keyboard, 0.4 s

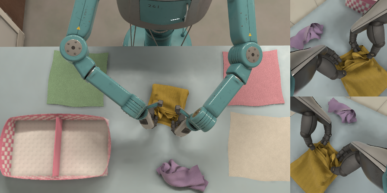R 37 1216 224, 33 78 54, 2 56 -83, 33, tips 15 23 124, 21 71 125, 4 71 125. L 127 1216 199, -16 78 61, 27 -56 79, 32, tips 15 -23 124, 21 -70 126, 4 -71 125. Base. Camera 2042, 0 97 23, 100 0 0

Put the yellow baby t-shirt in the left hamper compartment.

R> a1 r21 w1 k5 q2 j1 L> d1 r21 k5 e2 j1 x1
